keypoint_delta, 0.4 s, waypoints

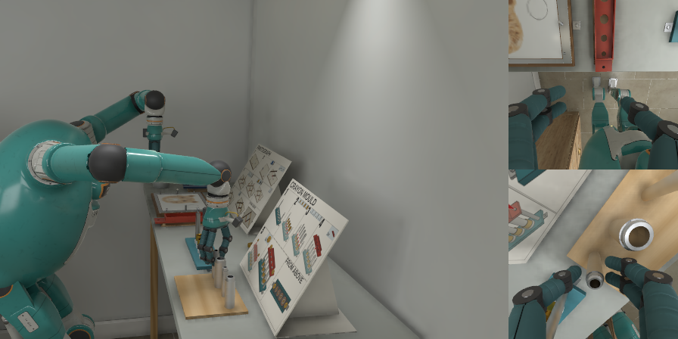R -85 506 1316, 0 100 0, -55 0 -83, 29, tips 0 -24 145, 12 23 146, -12 23 147. L -351 354 1825, 0 100 -1, 21 -1 -98, 70, tips 0 44 146, 12 -43 147, -12 -43 147. Camera 1392, 1 19 98, 100 -4 0

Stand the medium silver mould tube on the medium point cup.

R500500500489500484512499518t500509500i500491500m500490500 L500500500t500500500i500500500m500500500
